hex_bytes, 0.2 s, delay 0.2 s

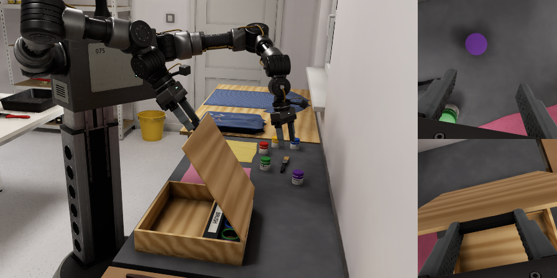R -40 349 1107, 60 79 -12, -20 0 -98, 60. L 310 521 1447, 20 97 -17, -64 0 -76, 70. Base. Camera 693, 1 34 94, 100 -2 0

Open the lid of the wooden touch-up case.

9FA8028FD80C9248037DA8008008008008008005D1800800800
